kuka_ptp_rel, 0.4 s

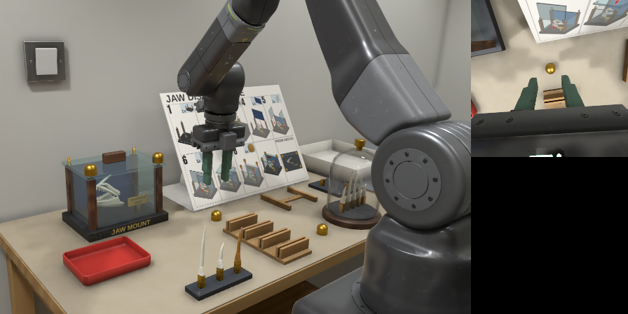R joints 3 47 84 -1 44 3, 592 -92 104, 7 -1 -100, -9 -100 1, 37. Torso joints 494. Base. Camera -178 545 436, 72 -64 -27, -66 -75 4

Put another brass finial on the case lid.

PTP_REL {A1 0.39, A2 5.13, A3 -1.76, A4 0.92, A5 -0.22, A6 -5.09}
